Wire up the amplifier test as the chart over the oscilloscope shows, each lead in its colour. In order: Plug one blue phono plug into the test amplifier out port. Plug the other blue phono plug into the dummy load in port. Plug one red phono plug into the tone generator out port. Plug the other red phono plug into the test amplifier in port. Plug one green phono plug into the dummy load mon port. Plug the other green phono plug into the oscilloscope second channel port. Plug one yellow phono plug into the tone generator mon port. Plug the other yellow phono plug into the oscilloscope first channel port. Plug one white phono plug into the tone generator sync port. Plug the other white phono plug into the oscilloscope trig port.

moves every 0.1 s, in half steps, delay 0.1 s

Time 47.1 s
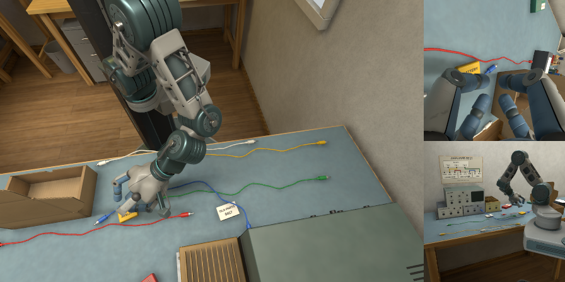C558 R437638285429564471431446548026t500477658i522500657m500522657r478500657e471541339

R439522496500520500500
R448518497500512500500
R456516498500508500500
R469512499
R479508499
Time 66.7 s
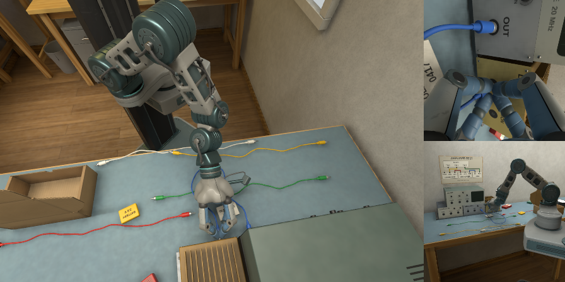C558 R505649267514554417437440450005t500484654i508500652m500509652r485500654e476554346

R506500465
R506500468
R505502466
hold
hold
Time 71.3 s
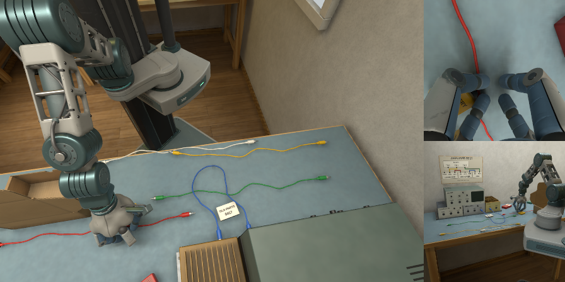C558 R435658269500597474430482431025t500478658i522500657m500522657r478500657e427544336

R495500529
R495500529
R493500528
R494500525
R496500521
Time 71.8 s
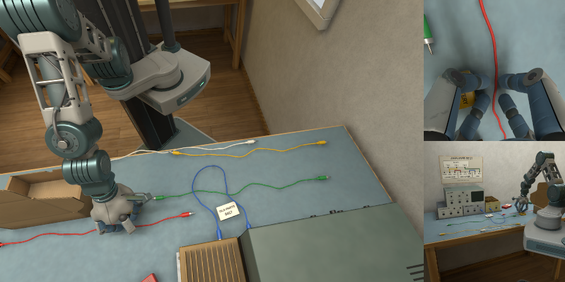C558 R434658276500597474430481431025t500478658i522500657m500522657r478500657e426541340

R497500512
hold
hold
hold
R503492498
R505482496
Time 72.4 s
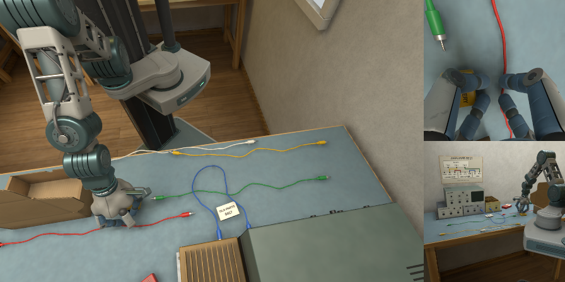C558 R433658279500597474430482431025t500478658i522500657m500522657r478500657e425540342

R508470494
R512462493
R518456491
R526458491
R527466492500494500500
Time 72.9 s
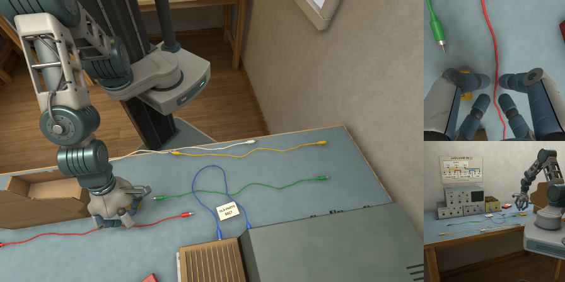C558 R435651278501597474430482431025t500478658i522500657m500522657r478500657e426537345

R528474494497486500500
R525482493496478501500
R524488495494472499500
R522492496493468498500
R520492497493466498500
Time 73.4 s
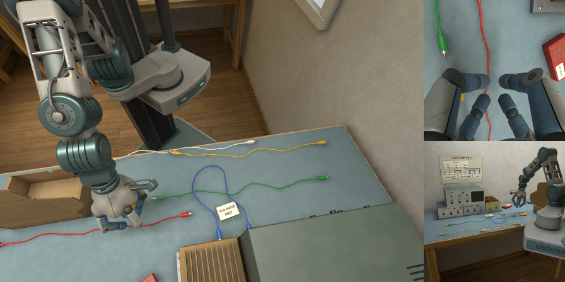C558 R442644276503596472439480423025t500478658i522500657m500522657r478500657e427535348

R523492497493464498500
R525494496493462498500
R525496496495462496500
R523496497494464495500e486510498
R523498497494464495500e484510499
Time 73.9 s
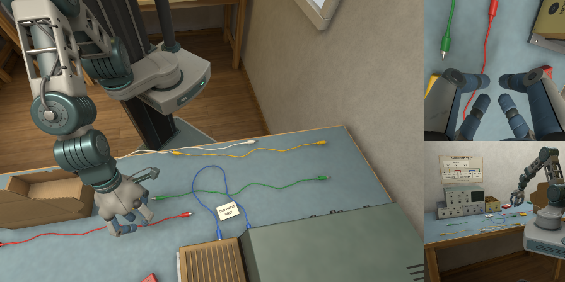C558 R449642275516594470469476408025t500478658i522500657m500522657r478500657e425535349

R523498497494464495500
R525498496494462495500
R525498496495462494500
R524500499495464494500
R523500497495464494500
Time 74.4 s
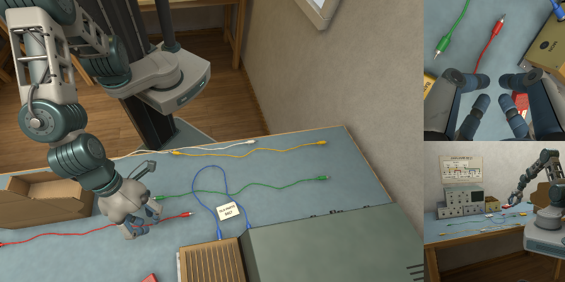C558 R456641274530591472500471404025t500478658i522500657m500522657r478500657e422538347

R525500496495464494500
R525500496497462492500
R526500498498462494500
R524500499498464494500
R524500499497464492500
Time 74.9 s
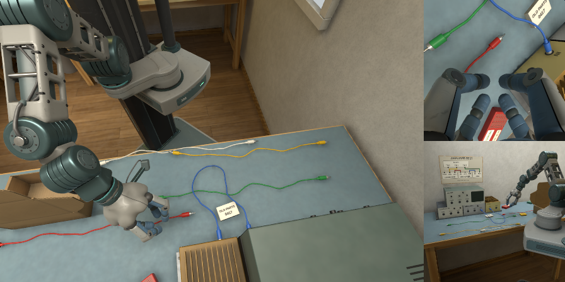C558 R463641273543588482530467410025t500478658i522500657m500522657r478500657e421542340

R524502499498464491500
R524502499500464493500
R524504499500464493500
R524502499500466493500
R522504499500470493500
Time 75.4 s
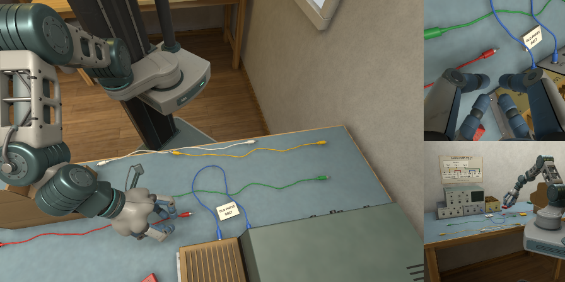C558 R469642273552585496555463425025t500478658i522500657m500522657r478500657e421548332

R521502501501474494500
R520502503501478494500
R520504503502482496500
R520506503500484497500
R520504503500490497500e506518491
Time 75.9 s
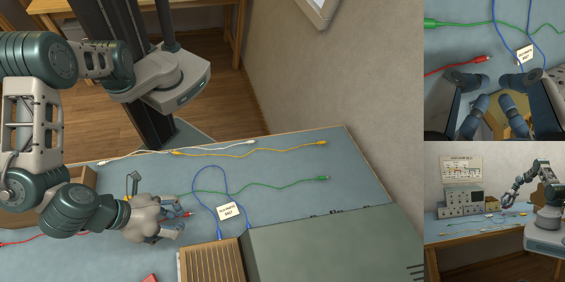C558 R475642274556582509569460439025t500478658i522500657m500522657r478500657e423554324

R517502502
R508502501500498500500
hold
R503500500
hold
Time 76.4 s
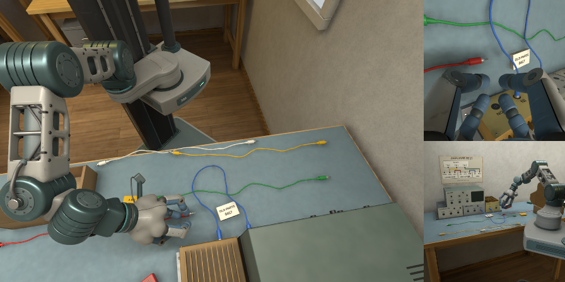C558 R478643274556582512571460443025t500478658i522500657m500522657r478500657e424557322

hold
R501504504
R502510509
R503516518
R504520522
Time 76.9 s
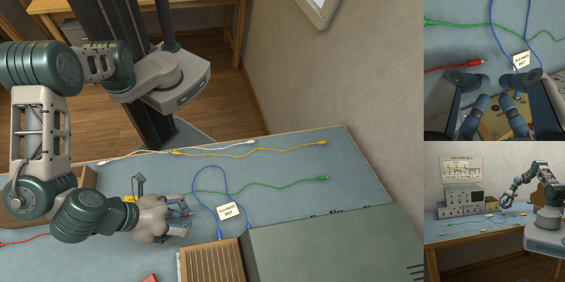C558 R478644275556582512571460443025t500478658i522500657m500522657r478500657e424557322

R504522522
R505526519500502500500
R503528518
R504528515
R503530510
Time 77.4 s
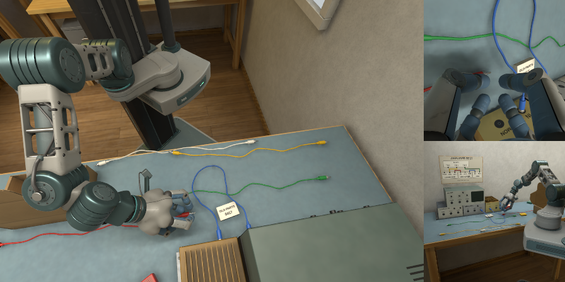C558 R480650281556582512571460442025t500478658i522500657m500522657r478500657e425557324

R503530508
R501528504
R500524503
R500518500
R500510500
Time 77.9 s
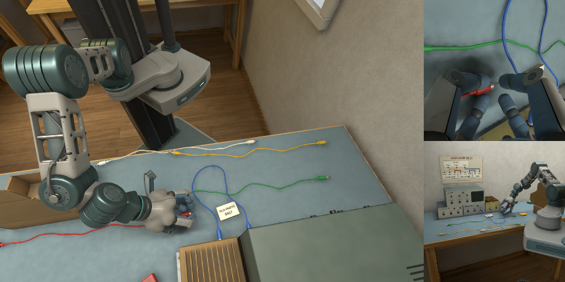C558 R480658282556582512571460442025t500478658i522500657m500522657r478500657e425560323

hold
hold
Rt500502500i497500500m500497500r502500500
Rt500506497i489500495m500489495r510500496
Rt500513493i478500488m500478488r520500489
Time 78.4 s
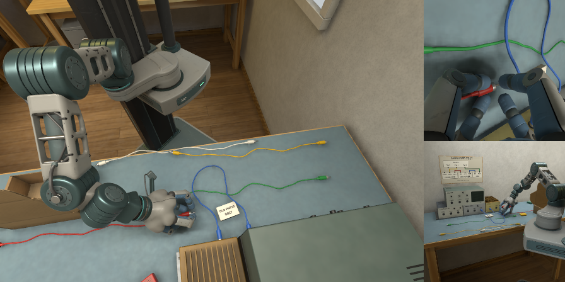C558 R480658282556582512571460442022t500480657i521500657m500521657r479500657e425560323

R502504499t500517490i474500484m500475484r526500484
Rt500512494i486500492m500486492r519500489
Rt500506498i498500499m500498499r510500495
Rr510500496
Rt500510496i492500496m500492496r516500492
Rt500513494i487500493m500487493r520500489
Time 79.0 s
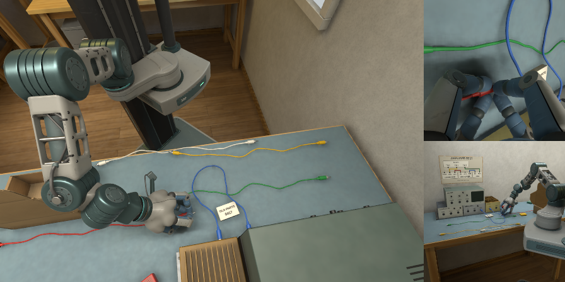C558 R480659282556582512571460442009t500482655i511500652m500510652r482500655e426560322

Rt500515492i484500490m500484490r524500486
Rt500516491i482500488m500482488r526500484
Rt500517490i481500487m500481487r528500482
Rt500519489i479500485m500479485r529500480
Rt500518490i480500486m500480486r529500481
R501496502t500517490m500481487r528500482
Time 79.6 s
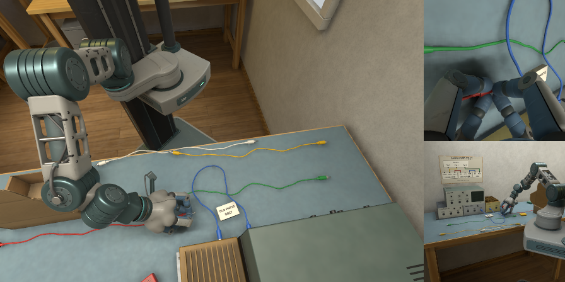C558 R480659282556582512571460442006t500484655i509500652m500509652r483500655e426560322

R501490502t500515492i484500489m500484489r525500485
R503478500t500510495i491500494m500491494r517500490
R503464500t500505498i498500499m500498499r510500495
R508456501
R518454504
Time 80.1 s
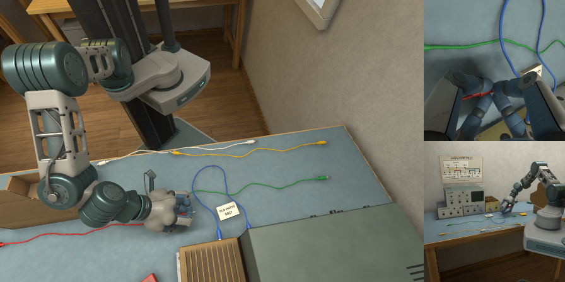C558 R480655282556582511571459442007t500483655i510500652m500510652r482500655e426558324

R532456506
R546460508
R558468511
R570476512
R581484514500500497500
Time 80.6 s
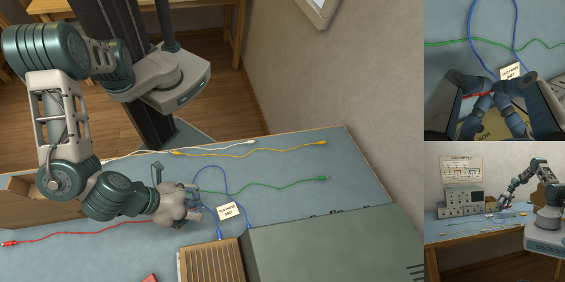C558 R490644284556582511571460442009t500483656i511500653m500510653r482500656e430551327

R592492515e547504502
R599498518502502493500
R603500520503504488500
R605502518503506485500i495500497m500496497r512500494
R605502518501506484500t500509495i492500495m500493495r515500492
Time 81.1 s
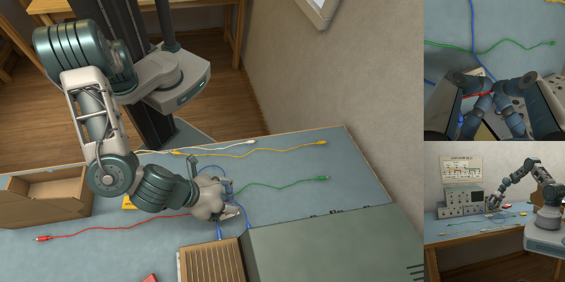C558 R511642287559580512569458441009t500483656i511500653m500510653r482500656e443552327

R605502518501504484500t500511494i490500494m500490494r518500490
R603504520502504483500t500513493i487500492m500487492r521500488
R598508516502504483500t500515491i483500489m500483489r525500484
R588512516502506486500t500517490i480500487m500480487r528500482
R575518513502504489500m500481487
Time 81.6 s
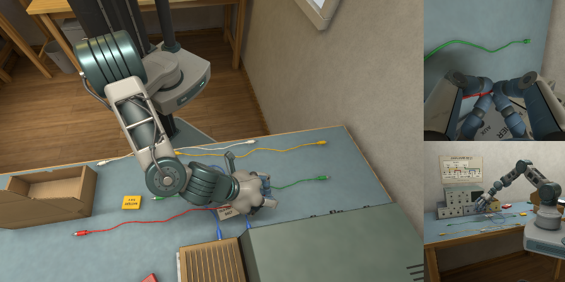C558 R541643292571570511559450437006t500484655i510500652m500509652r483500655e457556324

R564526511500504490500t500516491i480500486m500481487r526500483
R550536507e534536495
R538542506499502496500
R522542503
R511540502t500513493i484500490m500484490r522500487
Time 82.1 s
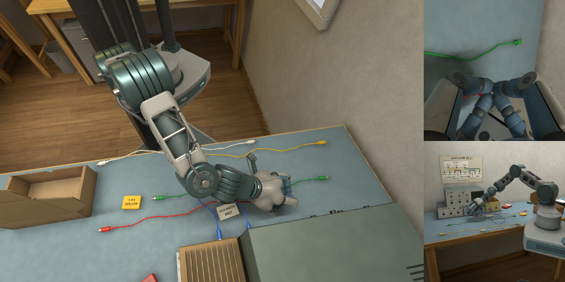C558 R557650295576565509554446435004t500485654i509500652m500509651r485500654e468564322

R504532502t500508496i492500495m500492495r514500492
R501522502t500504499i498500499m500498499r508500496
R500514500t500502499i500500501m500500501r505500497
R499508498t500501500i501500501m500502501r503500499
R499506498t500501500i502500501m500502501r503500499
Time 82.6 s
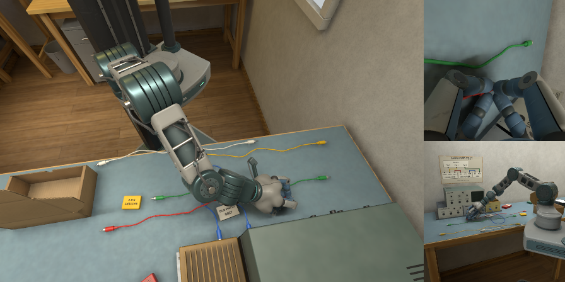C558 R559658295576564509553446435007t500484655i511500653m500510653r485500655e470569321

Rt500498501i505500502m500505502r499500501
R497506500t500495502i509500503m500509503r495500502
R497506500t500494502i509500503m500510503r493500502
Rt500494502r493500502
Rt500495501r494500502
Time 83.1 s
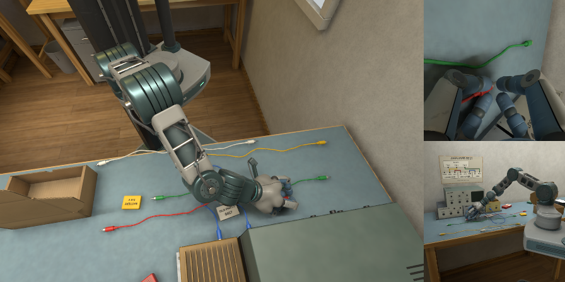C558 R559658295576564509553445435019t500481656i519500656m500519656r482500656e470569320

Rt500496501r495500502
hold
Rt500496502m500500501
Rr496500502
R500502500
R503502500
hold
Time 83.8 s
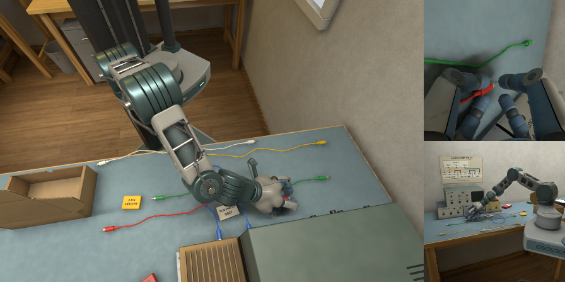C558 R559658295576564509553445435026t500478657i522500657m500523658r478500657e470569320

R501506502
R501506502t500500501m500499499r499500500
Rt500507497i490500496m500488495r511500495
Rt500514493i479500490m500478489r522500489
Rt500518490i474500485m500473485r528500484
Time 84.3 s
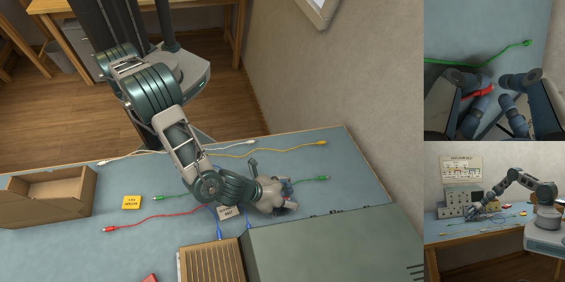C558 R559658295576564509553446435022t500479657i521500657m500520657r478500657e471569320

R500500500500502500500t500510495i488500494m500488494r517500491
Rt500507497i497500498m500497498r512500494
Ri496500498m500496498r513500494
Ri495500497
hold
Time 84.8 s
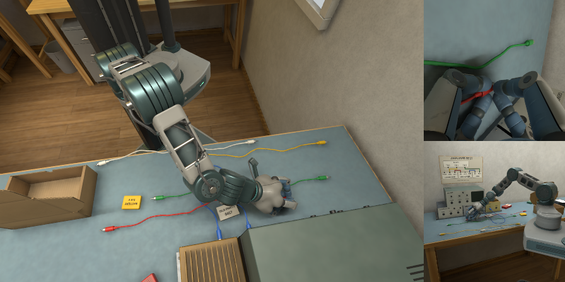C558 R559659295576564508553446435009t500482656i511500653m500510652r482500656e471569321

hold
R500494500
R500484500
R501472502
R501464502500504500500
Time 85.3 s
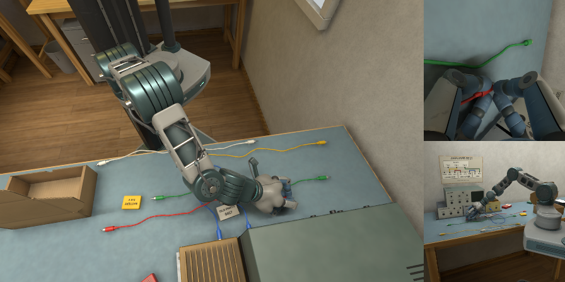C558 R559657295576564508553446435009t500482656i511500653m500510652r482500656e471568321

R501468502500512500500
R504472502500522500500
R505478504500528500500
R506482505500532500500t500508496i494500496m500494496r515500492
R508484504500536500500t500507497i495500498m500496498r513500494
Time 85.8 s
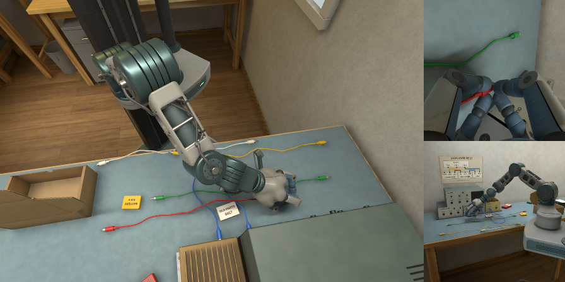C558 R560650295577564498543446428009t500482656i511500653m500510652r482500656e470560327

R509484506500538500500t500508496i494500496m500494496r515500492
R510484507500538500500t500511495i490500495m500491495r519500490
R512484506498538501500t500513493i487500492m500487492r522500487e523472553
R516486505500538503500t500515492i484500490m500485490r525500485e527482552
R518490507501538502500t500517491i482500488m500482488r527500483e538484546
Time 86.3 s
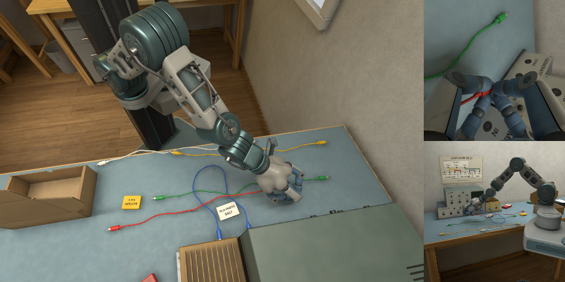C558 R562645296572564473518446418008t500482655i510500652m500509652r482500656e474551339

R520492507500538500500t500519489i479500485m500479485r530500479e546490543
R522498506498540501500m500480486r530500480e548498546
R520498507498540501500t500518490e554502544
R522500506500540500500i480500486e558508539
R524502502500538500500e558516533
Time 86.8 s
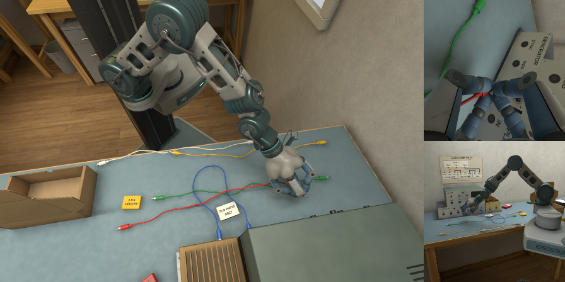C558 R566644297559564451489446416006t500483655i509500652m500508652r483500656e485549350

R523502500498538501500e561524531
R522504499498540501500
R520506497500540500500
R520508493500538500500
R516506488498538501500t500516492i483500489m500483489r526500484
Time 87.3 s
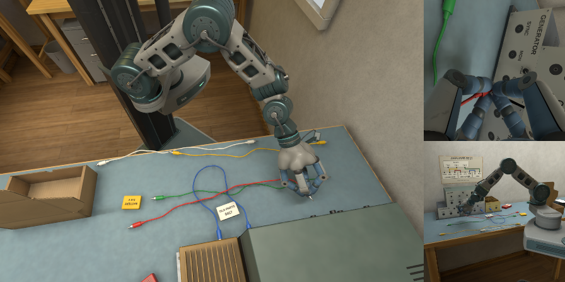C558 R572644296539564434462446425006t500483655i509500652m500508652r483500656e500554358

R512506489498534501500t500517491i481500487m500482488r528500482
R512508489500530500500t500518490i480500486m500480487r529500481
R509508486500526500500t500516492i483500489m500483489r527500484
R509510483500522500500t500510495i490500494m500491495r519500490
R510512477500514500500t500506497i497500498m500497498r512500494
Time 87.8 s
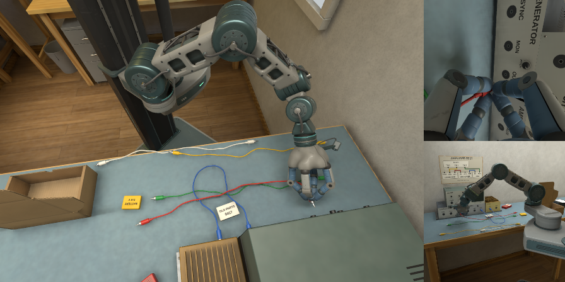C558 R574646292518564426442446439006t500483655i510500652m500508652r483500656e514562360

R508512471t500506497
R505512474i496500498m500497498r512500494
R504508482t500507497
hold
R500500497
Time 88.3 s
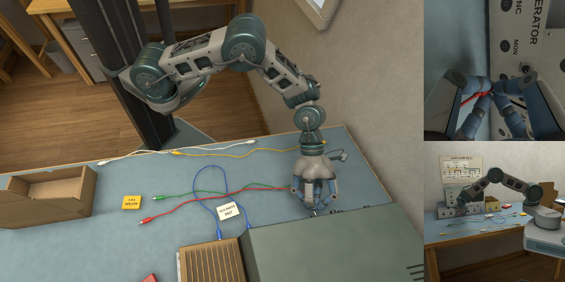C558 R576649286513565425438446443009t500482656i511500653m500510653r482500656e518566358

hold
hold
hold
hold
hold
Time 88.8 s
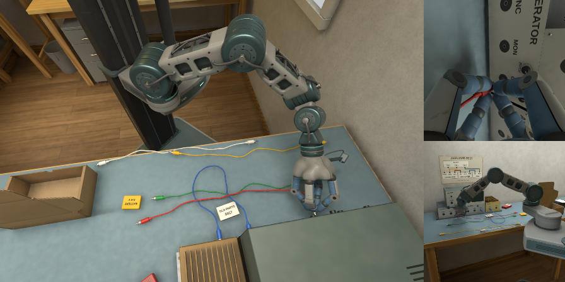C558 R576649286513564425438446443009t500482656i511500653m500510653r482500656e518566357

hold
Rt500509496i492500496m500493496r516500492
Ri493500497m500494497r515500493
Rt500507497i495500498m500496498r512500494
Ri496500498
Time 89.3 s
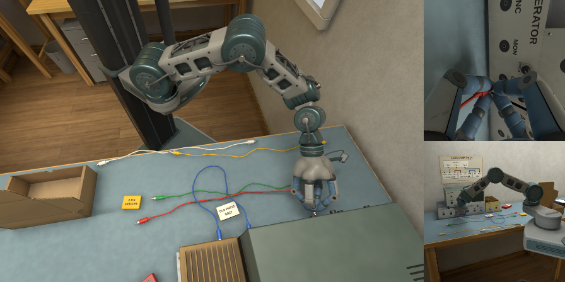C558 R576649286513564425438446443008t500482656i511500653m500510653r482500656e518566357

hold
hold
Ri496500498m500497498
Rr511500494
hold
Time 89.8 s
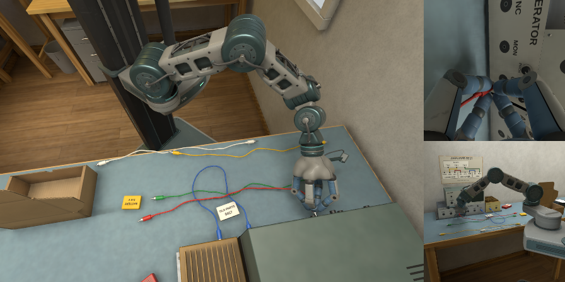C558 R576649286514564425438446443009t500482656i511500653m500510653r482500657e518566357

hold
hold
hold
hold
hold
